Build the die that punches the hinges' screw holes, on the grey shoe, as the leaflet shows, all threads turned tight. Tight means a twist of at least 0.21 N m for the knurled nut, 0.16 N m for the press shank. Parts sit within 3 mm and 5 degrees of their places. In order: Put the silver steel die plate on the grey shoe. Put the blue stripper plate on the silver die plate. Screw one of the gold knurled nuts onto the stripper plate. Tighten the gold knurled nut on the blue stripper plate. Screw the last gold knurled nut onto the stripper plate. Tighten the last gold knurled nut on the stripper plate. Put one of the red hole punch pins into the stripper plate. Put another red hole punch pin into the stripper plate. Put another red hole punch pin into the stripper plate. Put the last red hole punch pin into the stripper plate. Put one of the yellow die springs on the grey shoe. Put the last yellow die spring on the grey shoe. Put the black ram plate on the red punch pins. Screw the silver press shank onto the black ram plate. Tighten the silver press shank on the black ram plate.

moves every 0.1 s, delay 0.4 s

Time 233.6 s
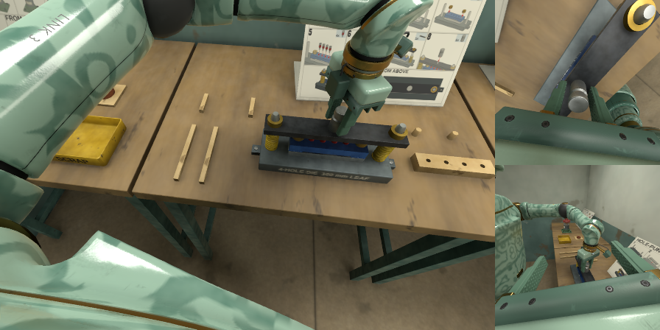C557 R594526295409509540536469588110e620574232 L547591334501600499546499411038e474529327

L500500499500447500500
L500500499500447500500
L500500500500447500500
L500499500500446500500e500511500
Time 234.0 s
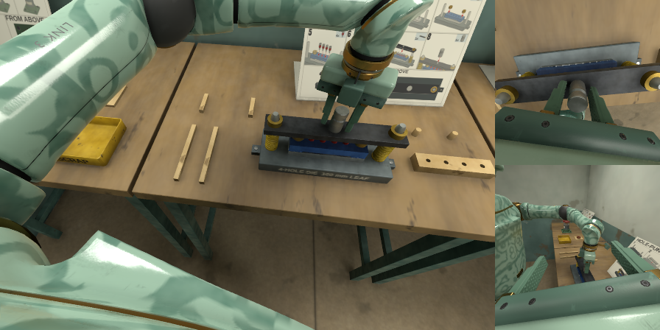C557 R594526295409509540536469588110e620574232 L547591334501600499596498473038e474532327

L499499499500446500500
L499499499500447500500
L500500499500447500500
L501500499500447500500
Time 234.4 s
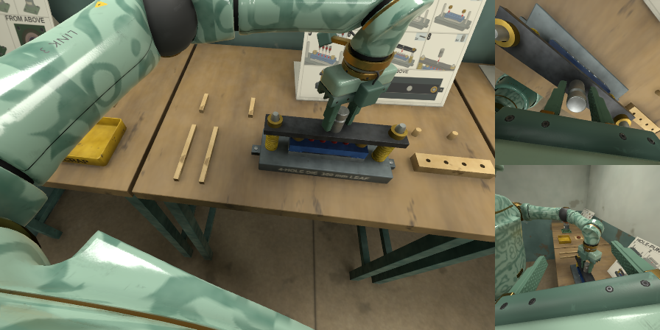C557 R594526295409509540536469588110e620574232 L547591334501600499585499553038e474536327

L500500499500447500500
L499499500500450500500
L499499500500469500500
hold
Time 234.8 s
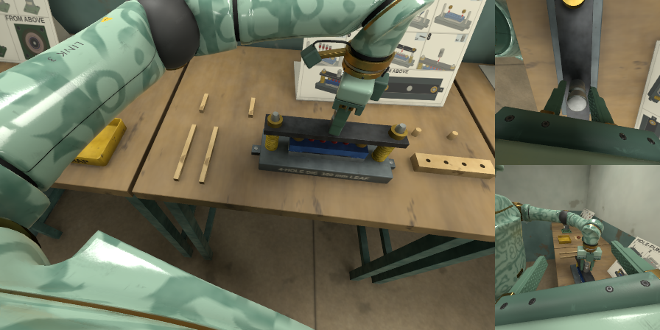C557 R594526295409509540536469588110e620574232 L547591334501600500519500598038e474540327

L500500500500499500500
L500500499500500500478
hold
hold
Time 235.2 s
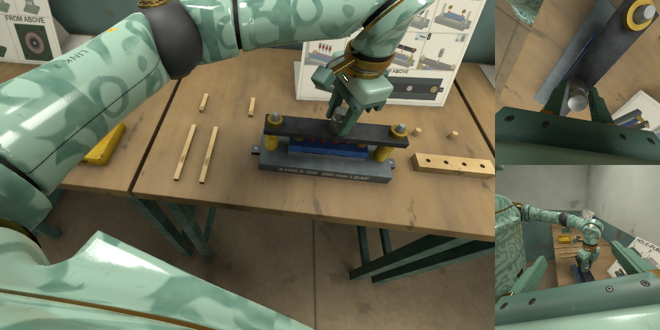C557 R594526295409509540536469588110e620574232 L547591334501600500472500596038e474542327

hold
L500499500500504500500
L499499500500523500500
L499499499500543500500
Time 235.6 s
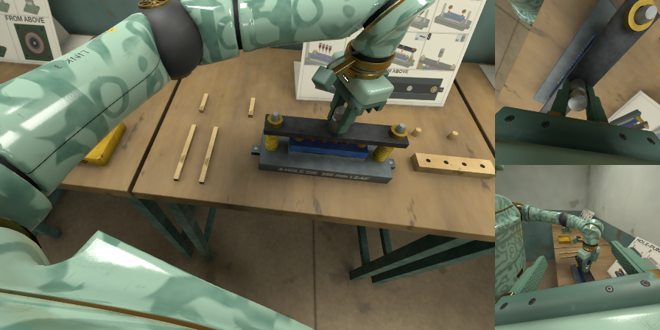C557 R594526295409509540536469588110e620574231 L547591334501600500472501596027e475542327

L499499500500551500500
L499499500500552500500
L499499500500552500500
L499499500500552500500e500494501
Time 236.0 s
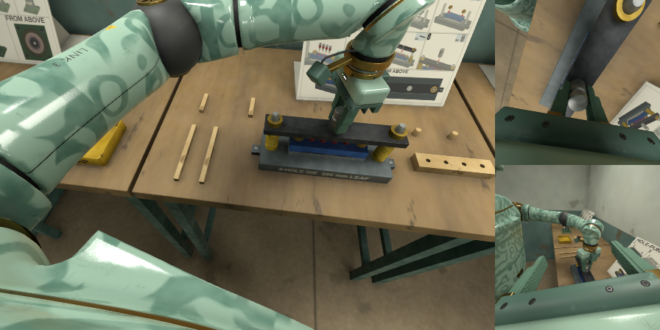C557 R594526295409509540536469588110e620574232 L547591334501600500506500600027e474540327

L499499500500552500500
L499499501501552500500
L499499501501552500500
L500499501501552500500
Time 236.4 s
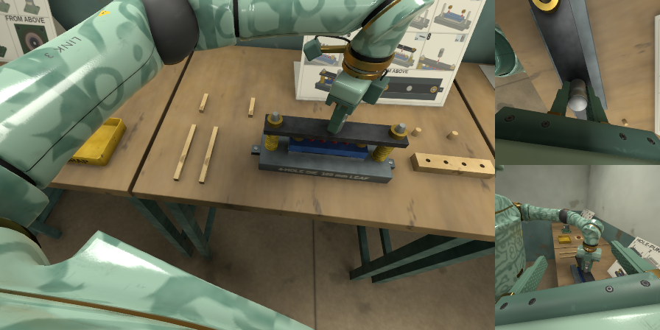C557 R594526295409509540536469588110e620574232 L547591334501600499576500565027e474537327

L500499501501552500500
L500499501501552500500
L500499501501552500500
L500499501501552500500
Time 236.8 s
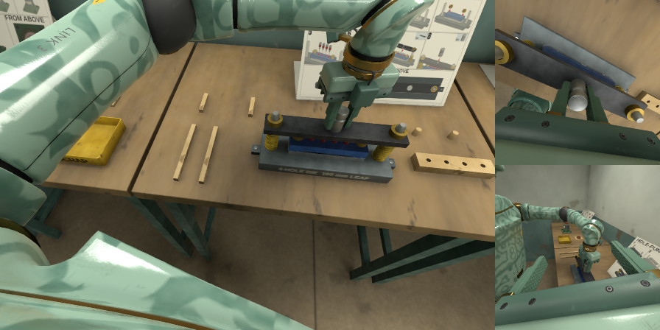C557 R594526295409509540536469588110e620574232 L547591334501600499600499491027e474533327

L500499501501552500500
L501499501501553500500
L501499501501553500500
L501499500500552500500
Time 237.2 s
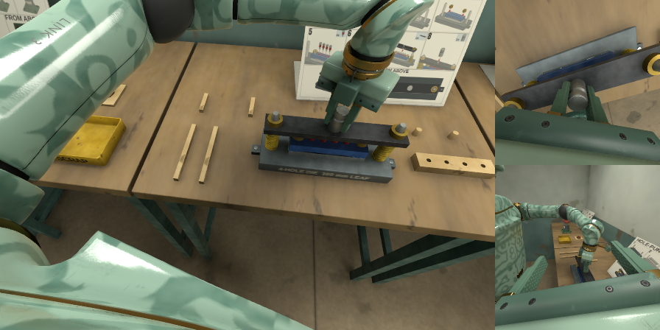C557 R594526295409509540536469588110e620574232 L547591334501600499563499422027e474529327

L501499500500552500500e500498499
L501499500500550500500
L501499500500540500500
L500499499500530500500
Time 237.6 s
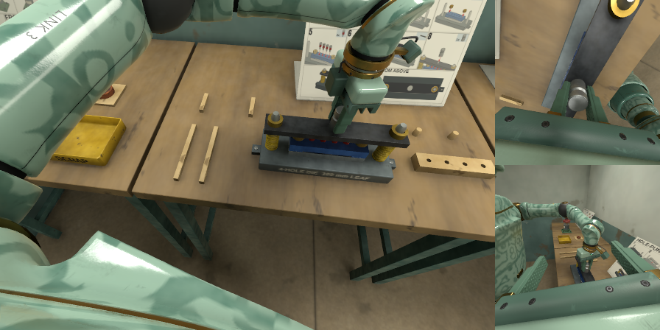C557 R594526295409509540536469588110e620574232 L547591334501600499497499400027e475527326

L500499499500526500500
L500499499500524500500
L500499499500525500500
L500499499500524500500
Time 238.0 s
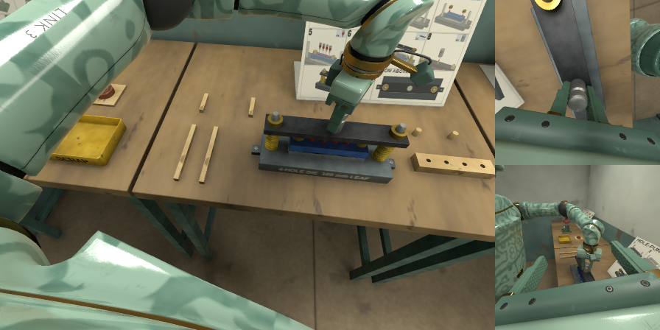C557 R594526295409509540536469588110e620574232 L547591334501600500433500426027e475525326

L500499499500515500500
hold
hold
L499499499500502500511
